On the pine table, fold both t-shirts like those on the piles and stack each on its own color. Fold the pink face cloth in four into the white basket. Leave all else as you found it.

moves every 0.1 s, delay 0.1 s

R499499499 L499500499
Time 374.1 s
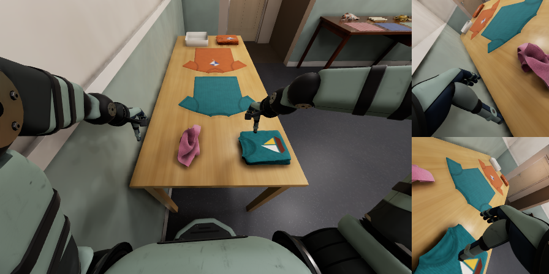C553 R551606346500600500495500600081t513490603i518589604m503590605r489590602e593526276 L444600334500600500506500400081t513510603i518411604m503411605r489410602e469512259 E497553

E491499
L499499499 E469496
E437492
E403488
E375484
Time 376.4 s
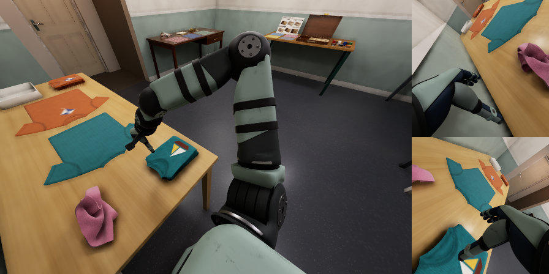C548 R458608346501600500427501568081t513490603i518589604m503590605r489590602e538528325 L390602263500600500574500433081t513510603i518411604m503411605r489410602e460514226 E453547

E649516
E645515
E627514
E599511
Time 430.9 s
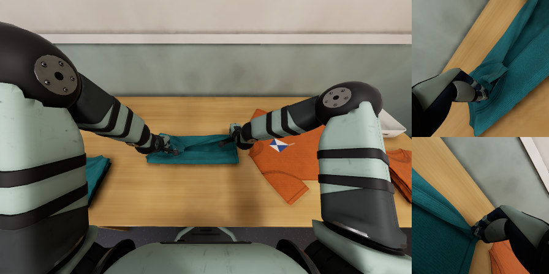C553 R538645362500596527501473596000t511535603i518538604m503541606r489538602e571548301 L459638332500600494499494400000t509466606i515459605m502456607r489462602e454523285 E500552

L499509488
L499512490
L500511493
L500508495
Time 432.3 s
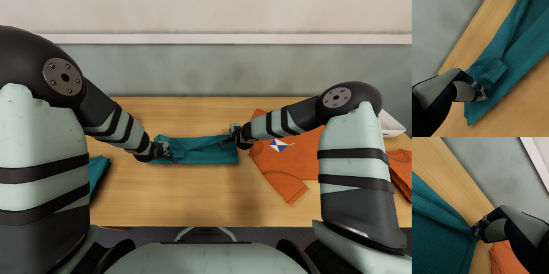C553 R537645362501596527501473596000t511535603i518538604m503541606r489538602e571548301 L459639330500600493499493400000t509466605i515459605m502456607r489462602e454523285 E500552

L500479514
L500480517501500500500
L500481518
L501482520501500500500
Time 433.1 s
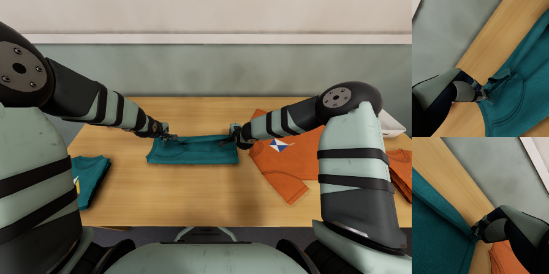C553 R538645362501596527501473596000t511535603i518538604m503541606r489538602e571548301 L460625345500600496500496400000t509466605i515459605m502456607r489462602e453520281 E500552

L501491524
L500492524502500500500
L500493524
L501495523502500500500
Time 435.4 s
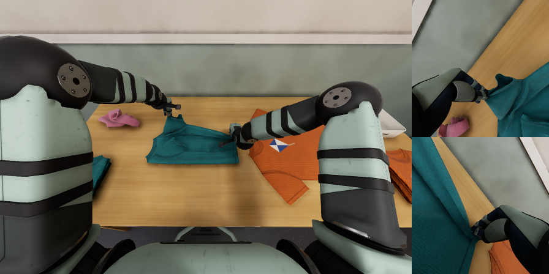C553 R538645362501596527501473596000t511535603i518538604m503541606r489538602e571548301 L460617375500600500500500400000t509466605i515459605m502456607r489462602e453529290 E500552

L500498521
L499499521
L499499520
L499500519
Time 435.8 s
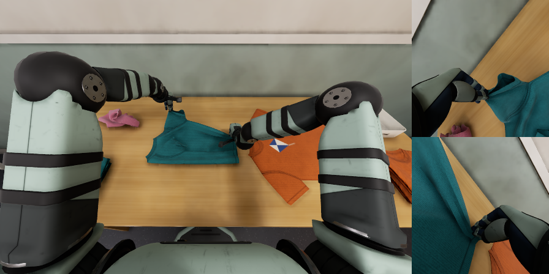C553 R537645362500596527501473596000t511535603i518538604m503541606r489538602e571548301 L460616384500600500500500400000t509466606i515459605m502456607r489462602e453535295 E500552

L500500516
L500499512
L499499507
hold
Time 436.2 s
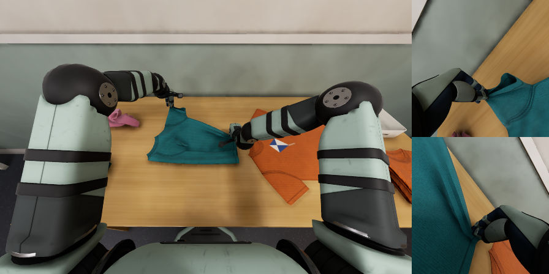C553 R537645362500596527501473596000t511535603i518538604m503541606r489538602e571548301 L460617389500600500500500400000t509466606i515459605m502456607r489462602e454540298 E500552

hold
hold
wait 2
L500497495
L500496491
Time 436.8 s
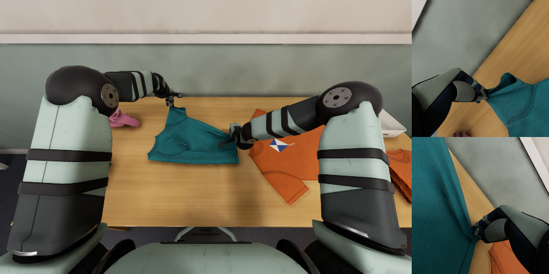C553 R537645362500596527501473596000t511535603i518538604m503541606r489538602e571548301 L460617389500600500500500400000t509466606i515459605m502456607r489462602e453539298 E500552

L500495485
L500495479
L500495476
L500496474
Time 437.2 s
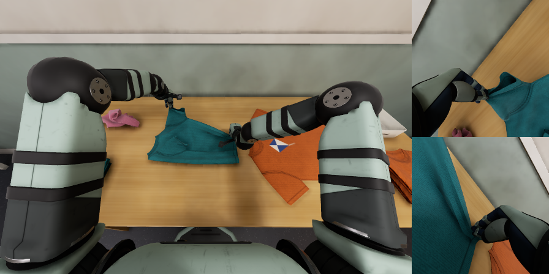C553 R538645362501596527501473596000t511535603i518538604m503541606r489538602e571548301 L460615382500600500500500400000t509466606i515459605m502456607r489462602e453533293 E500552

L500497474
L500498474
L501499474501500500500
L501501473502500500500
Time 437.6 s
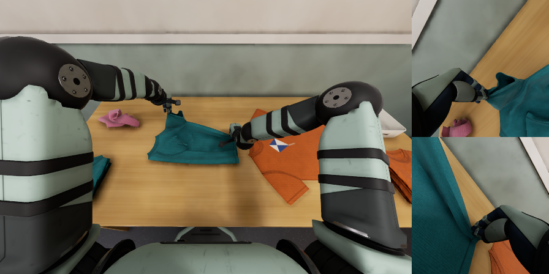C553 R538645362501596527501473596000t511535603i518538604m503541606r489538602e571548301 L460614372500600501500501400000t509466606i515459605m502456607r489462602e453526287 E500552

L500503473502500500500
L500505473502500500500
L500506474502500500500
L500507474502500500500
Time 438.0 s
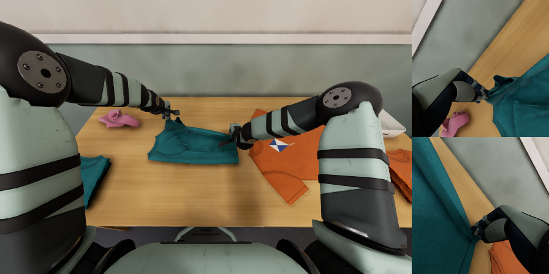C553 R538645362501596527501473596000t511535603i518538604m503541606r489538602e571548301 L460616361500600504500504400000t509466606i515459605m502456607r489462602e453521282 E500552

L500509475502500500500
L500510476502500500500
L500512477502500500500
L500514478502500500500
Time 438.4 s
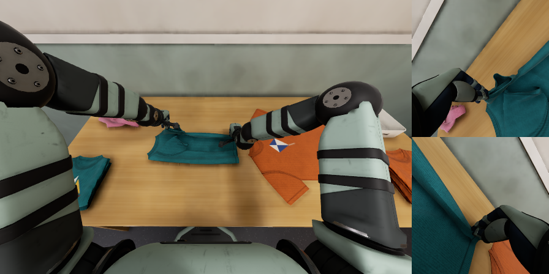C553 R538645362501596527501473596000t511535603i518538604m503541606r489538602e571548301 L460621351500600507500507400000t509466606i515459605m502456607r489462602e453519280 E500552

L501516479502500500500
L501518479502500500500
L500519482502500500500
L500520483502500500500
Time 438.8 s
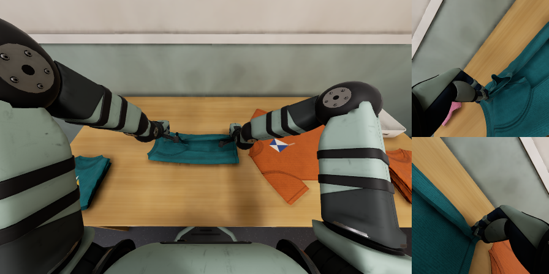C553 R538645362501596527501473596000t511535603i518538604m503541606r489538602e571548302 L461628343500599510500510401000t509466606i515459605m502456607r489462602e455521282 E500552

L500520484502500500500
L500521485502500500500
L500521487
L500520489501500500500
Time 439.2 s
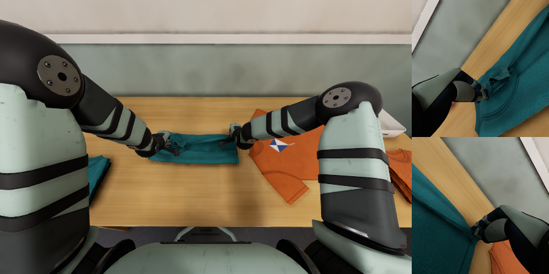C553 R538645362501596527501473596000t511535603i518538604m503541606r489538602e571548301 L461637338500599513500513401000t509466606i515459605m502456607r489462602e456526287 E500552

L500515492
L500510495501500500500
L500505497
hold
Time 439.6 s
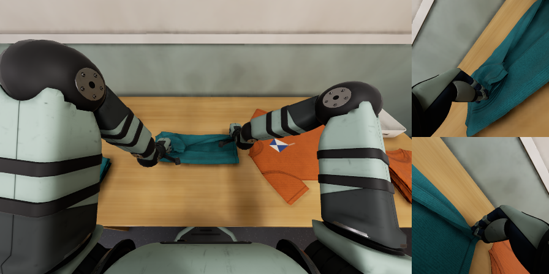C553 R538645362501596527501473596000t511535603i518538604m503541606r489538602e571548301 L461642336500599514500514401000t509466606i515459605m502456607r489462602e458530291 E500552

hold
hold
R500499499499500500500t508535477i497480488m502488493r500502501 L500499498t505481493i502509496m502507496r500498501
R500499499498500500500t505517491i499498498m501501498r499511502 L500499497t504496498i503498500m501496499r500492501
R500499500497500500500t502491500i501518502m501515500r499518501 L500499496499500500500t503513499i502482501m501488498r498479501
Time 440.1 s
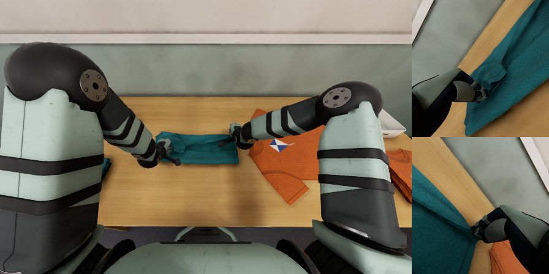C553 R538645362500597526501474597000t510535603i518539604m503542606r489541603e571548301 L461642335500599514500514401000t510466605i517458605m503455607r489460603e458530291 E500552

R500498500496500500500t502480501i500523502m501518500r500521501 L500499496498501500500t502519499i500480501m501484499r499478500
R500498500496500500500t504475502i499522500m501517499r501513499 L500498496497501500500t502521499i500479499m501484499r500483500
R500497500495500501500t501483501i499515499m500512499r501509499 L499497496496500500500t501512499i500490499r501491499
R500498499495500501500t500494500i500506499m500506500r501505499 L500495496496500500500m500496500
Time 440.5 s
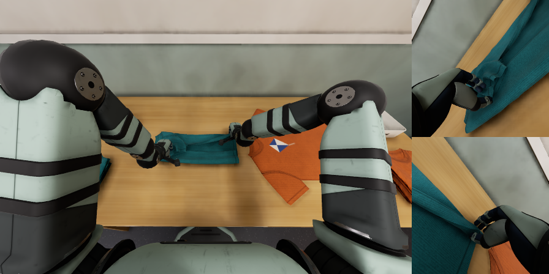C553 R538645362500598521501479598031t513517604i517561606m504560605r489560603e571547301 L461642334500599510499510401033t513483604i517438606m504439605r489439603e457528289 E500552

R499498499495500500500i500501500m500502500 L500494496497500500500
R499498500495500500500 L500492497496500500500
R499498501495499500500 L500490498496500500500t500500501i500501500
R500498501495500500500 L500489498496500500500
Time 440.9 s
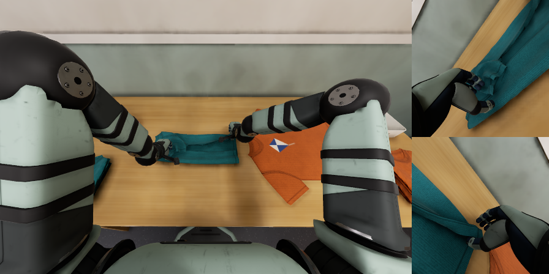C553 R537644362500599513501487599037t512514604i517564605m504564605r490564602e571546300 L461639333500600505499505400037t513486604i518436605m503436605r489436602e455525286 E500552

R501498500495500500500 L500489498497500500500
R500498500497500500500 L500490499498500500500
R500499500498500500500 L500493500498500500500
L499496500
